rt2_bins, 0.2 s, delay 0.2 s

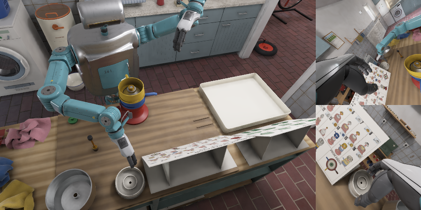R 685 -163 969, -5 0 -100, 100 -1 -5, 79, tips 15 0 125, 24 94 126, 7 94 126. L 497 201 1314, 10 -14 -98, -56 81 -18, 37, tips 15 -21 124, 24 -73 125, 7 -73 125. Base. Camera 1018 -246 1767, -51 35 -79, 52 85 4

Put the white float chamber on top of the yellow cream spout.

0 145 118 106 128 127 127 45 128 128 128 128 128 128 128 128 128 128 128 128 128 128 128 158 128 128 128 128 128 128 128 128 128 128 128 128
